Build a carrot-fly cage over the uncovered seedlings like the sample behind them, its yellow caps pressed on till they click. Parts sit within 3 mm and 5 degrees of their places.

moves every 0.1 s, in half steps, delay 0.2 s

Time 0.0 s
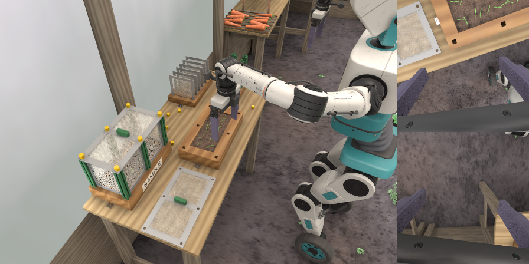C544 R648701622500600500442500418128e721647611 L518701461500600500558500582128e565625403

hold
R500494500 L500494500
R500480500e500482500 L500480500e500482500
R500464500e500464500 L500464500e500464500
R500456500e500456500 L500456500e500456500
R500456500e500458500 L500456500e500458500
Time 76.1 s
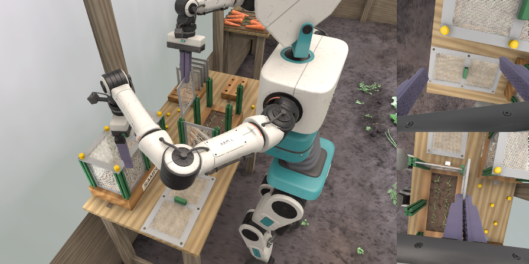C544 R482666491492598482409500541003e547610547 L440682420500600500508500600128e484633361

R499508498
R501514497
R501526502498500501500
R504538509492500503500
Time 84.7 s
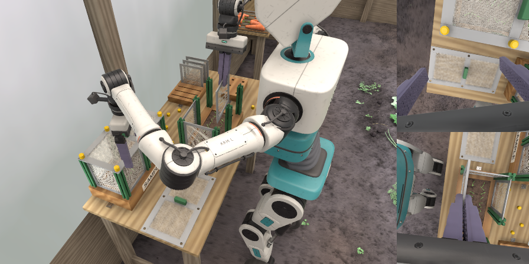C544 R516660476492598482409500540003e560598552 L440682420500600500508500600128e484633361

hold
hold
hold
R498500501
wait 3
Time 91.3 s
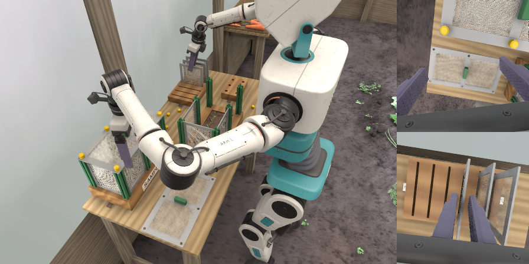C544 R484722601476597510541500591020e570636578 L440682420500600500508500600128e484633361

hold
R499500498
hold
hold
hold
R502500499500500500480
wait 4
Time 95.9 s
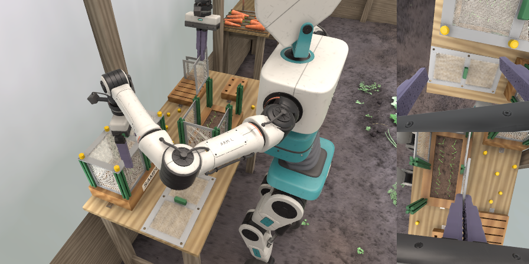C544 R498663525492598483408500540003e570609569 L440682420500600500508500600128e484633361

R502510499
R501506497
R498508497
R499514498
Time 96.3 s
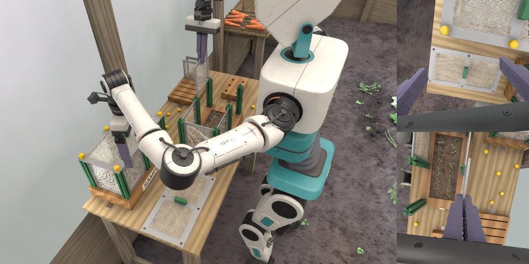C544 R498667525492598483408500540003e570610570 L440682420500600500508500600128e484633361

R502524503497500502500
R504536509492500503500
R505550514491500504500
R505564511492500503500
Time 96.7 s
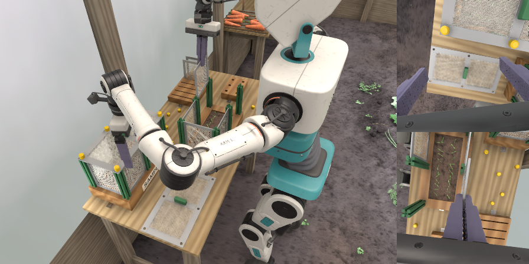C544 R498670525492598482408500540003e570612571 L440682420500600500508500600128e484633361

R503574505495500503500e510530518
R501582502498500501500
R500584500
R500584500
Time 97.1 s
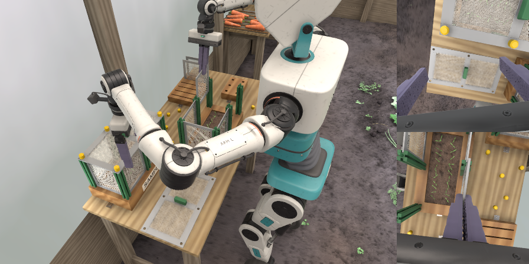C544 R498684527489597476409500540003e573619576 L440682420500600500508500600128e484633361

R500576500
R500562500
R500540500
R500516500
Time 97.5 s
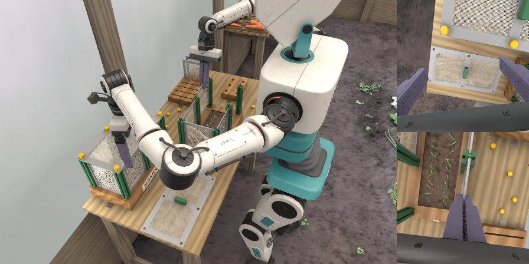C544 R498702527490597476409500540003e572627577 L440682420500600500508500600128e484633361

hold
hold
R501502502500500500517
hold
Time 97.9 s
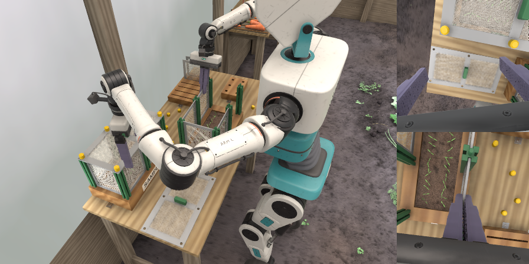C544 R498707527489597476409500540003e571629578 L440682420500600500508500600128e484633361

hold
R500502500
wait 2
R500486500
R498464501500502500500
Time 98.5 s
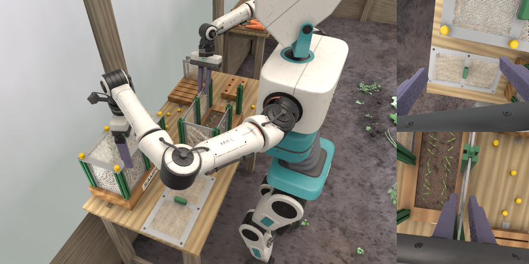C544 R499707527489597476409500540020e571630578 L440682420500600500508500600128e484633361

R496440519500510500500e514470500
R493422546500526500500e529462504
R489432577499544498500e537470509
R485464602499556498500
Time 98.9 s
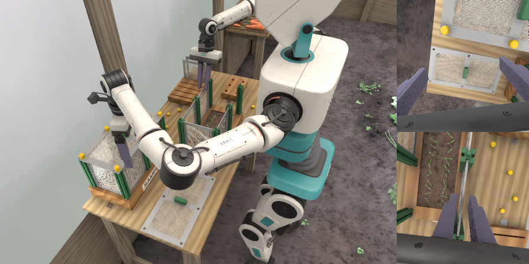C544 R498700529488597477410500543020e573626578 L440682420500600500508500600128e484633361

R482488616500564500500
R481498622502566499500
R481500622502566499500
R484502622501566502500
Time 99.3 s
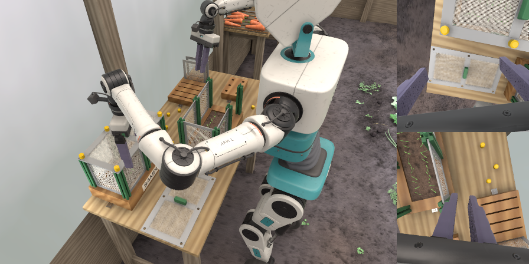C544 R495690550481596482434501575020e581622580 L440682420500600500508500600128e484633361

R484500622501566502500
R485500621502566499500e492496496
R484506619502566499500e480496492
R482516620503566501500e474504491
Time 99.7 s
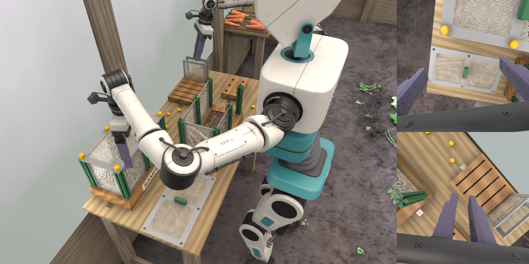C544 R491690577475597494479501598020e584624581 L440682420500600500508500600128e484633361

R486542608503558501500
R491578586503546501500
R492602556503530501500
R495608525501514502500
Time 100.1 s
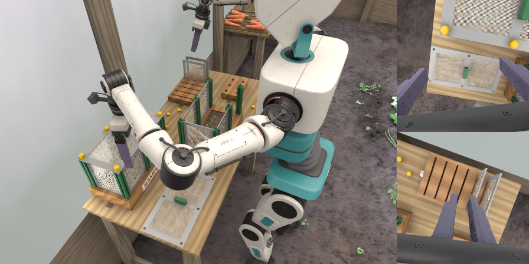C544 R488695602475597506527501596020e578625580 L440682420500600500508500600128e484633361

R499596506
R500572500
R499542498
hold
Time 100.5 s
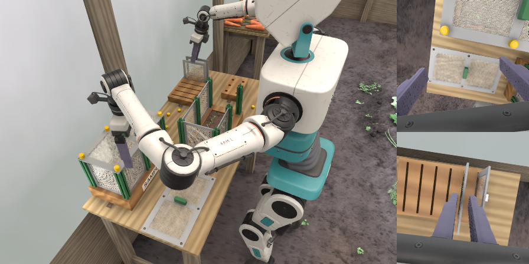C544 R488716610476597510541501591020e573636580 L440682420500600500508500600128e484633361

R499502498
hold
hold
R500500500500500500480
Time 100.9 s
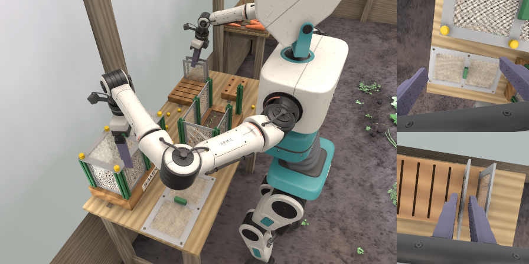C544 R487722610476597510541500591020e573638580 L440682420500600500508500600128e484633361

hold
hold
hold
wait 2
R500488500
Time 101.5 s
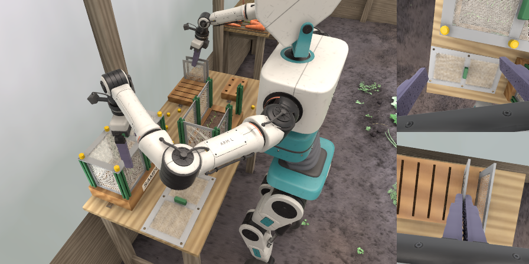C544 R488722610476597510541500591003e573638580 L440682420500600500508500600128e484633361

R500466500
R499444498
R500430500
R500414500
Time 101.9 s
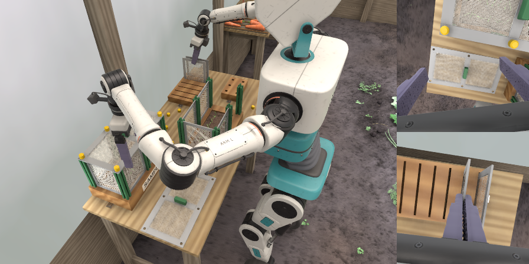C544 R487717610476596510541500591003e573637580 L440682420500600500508500600128e484633361

R500396500e502450492
R501380497
R501370494
R507372486501494497500
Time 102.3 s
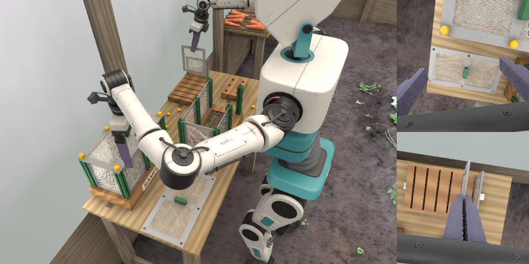C544 R487696610476596510541500591003e575628579 L440682420500600500508500600128e484633361

R513374469501486497500
R522388447499474498500
R533406420499464498500
R543434399499456498500
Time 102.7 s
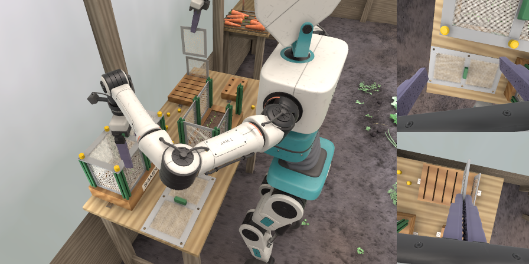C544 R490668605476597509534500594003e576617576 L440682420500600500508500600128e484633361

R550460384498448497500e558478507
R554480377498444497500
R555494374498444497500
R555500374498444497500
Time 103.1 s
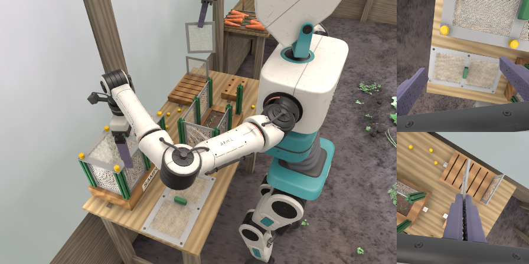C544 R499655582475597500499499600003e587609577 L440682420500600500508500600128e484633361

R555502374499442496500
R556502373499442496500e516496502
R556502373498442497500e508490497
R556502373498444497500e498490494
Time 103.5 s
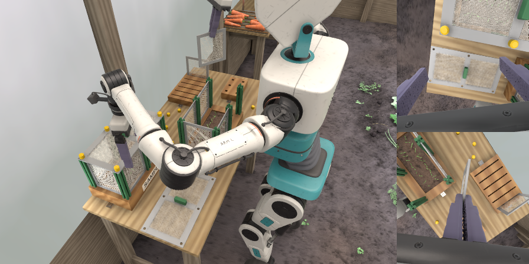C544 R511654555479597492457499590003e595609578 L440682420500600500508500600128e484633361

R557504374499444496500e487488492
R556504375499444496500e479484487
R554504379498444497500e472482483
R543512403499456498500
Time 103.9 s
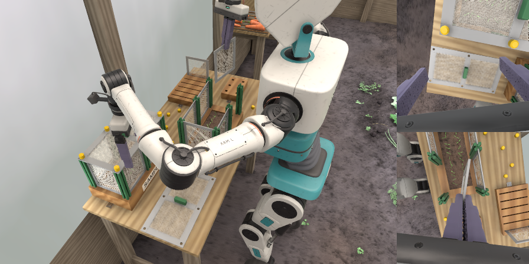C544 R524655528487598485424499565003e595607577 L440682420500600500508500600128e484633361

R525528440499474498500
R511532471497488499500
R503518491497496499500
hold
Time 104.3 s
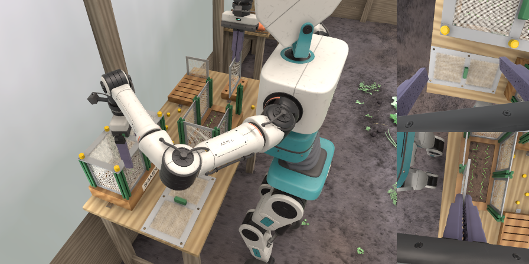C544 R531659510492598483409500541003e590604574 L440682420500600500508500600128e484633361

hold
R500512500502500499500
R500522500
R500524500
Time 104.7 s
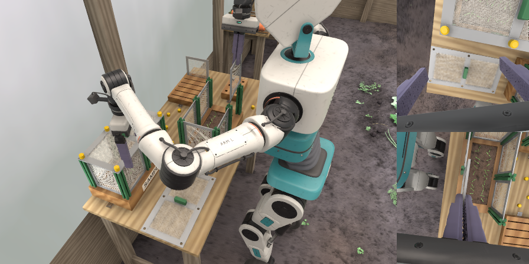C544 R532660510493598482409500541003e589605575 L440682420500600500508500600128e484633361

R500520500
R500514500
R500510500
R499508498
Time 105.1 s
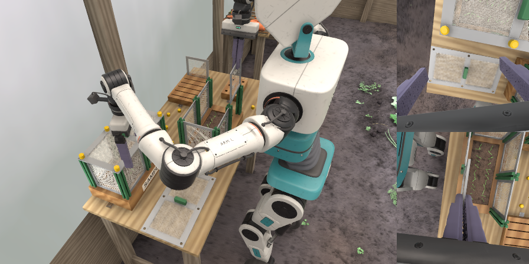C544 R532665510493598483409501541003e588606575 L440682420500600500508500600128e484633361

R498508497
R499512498
R500518500
R504530507497500502500
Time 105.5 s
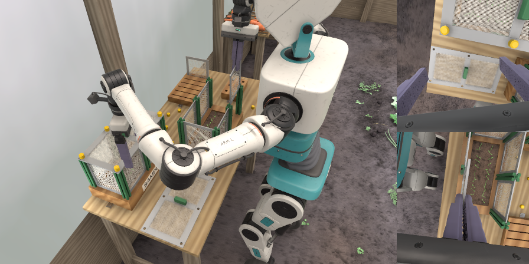C544 R531667509493598483409500541003e588607575 L440682420500600500508500600128e484633361

R506544513491500504500e527528523
R506558513491500504500
R504568509495500503500
R501578504
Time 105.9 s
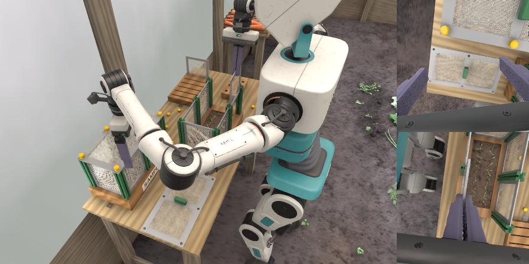C544 R532675511491597479409501541003e590611578 L440682420500600500508500600128e484633361

R500582500
R500584500
R500582500500500500500e485528506
R500570500e489520505
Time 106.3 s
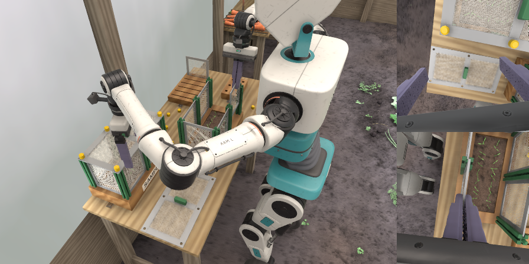C544 R533692512490597477409500541003e590619582 L440682420500600500508500600128e484633361

R500552500
R500526500
R501508502
hold
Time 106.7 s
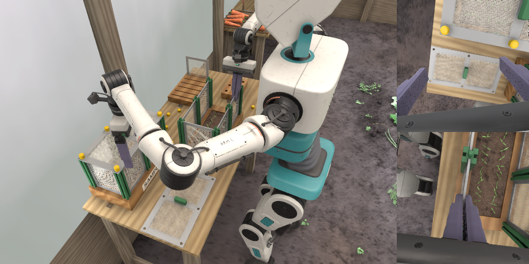C544 R533706512490597477409500540003e587624583 L440682420500600500508500600128e484633361

hold
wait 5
R499500503502500499517
hold
R501500502
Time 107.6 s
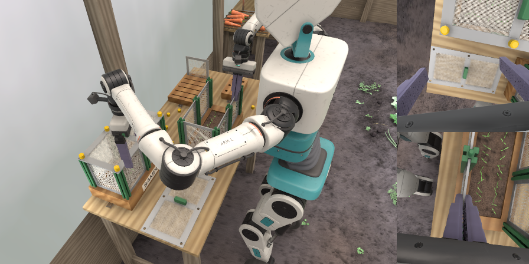C544 R533707512490597477409500540003e587625583 L440682420500600500508500600128e484633361

hold
hold
R500500500500500500500
R500486500
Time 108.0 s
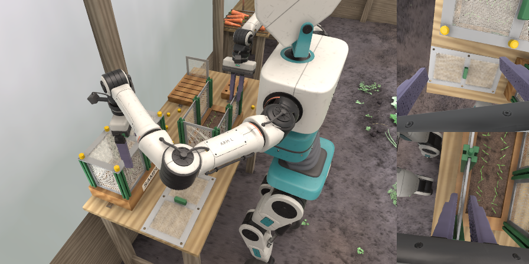C544 R533707512490597477409500541020e587625583 L440682420500600500508500600128e484633361

R498464501
R492446520500510500500
R478436553500524500500
R465450584500536500500
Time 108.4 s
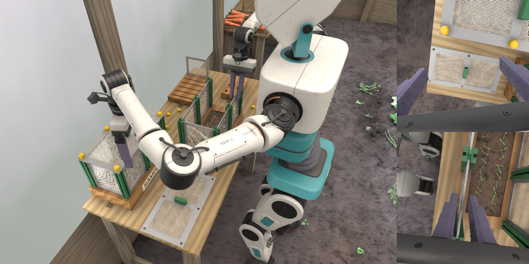C544 R533703512490597477409500541020e588623583 L440682420500600500508500600128e484633361

R456484607500544500500e544508509
R454510618500550500500e537516509
R452516622500552500500e526516506
R450516623500552500500e515512504
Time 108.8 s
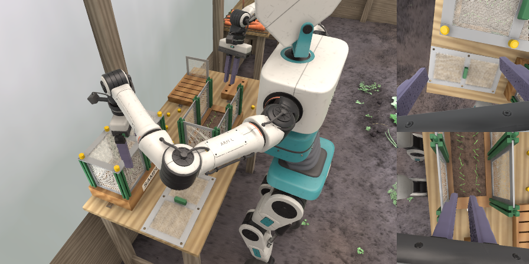C544 R526693529485597480422500562020e598623584 L440682420500600500508500600128e484633361

R450516623503552501500
R452516622503552501500
R452516622501552502500
R450516623503552501500
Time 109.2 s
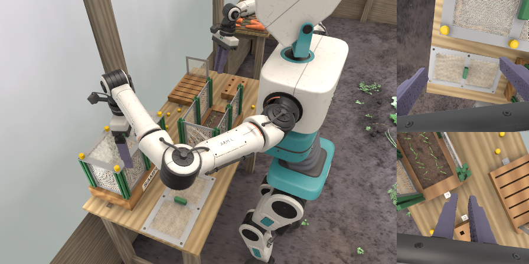C544 R515697556478597487452501587020e602626585 L440682420500600500508500600128e484633361

R450516623503552501500e463500496
R452516622503552501500e459500494
R453514623503552501500e448504491
R454520621503550501500e439510488
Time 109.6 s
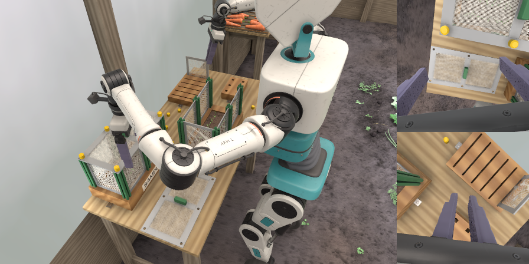C544 R505700583475597496489501599020e597628585 L440682420500600500508500600128e484633361

R452528619504550502500
R459548600504542502500
R473574567503528501500
R483582536503516501500
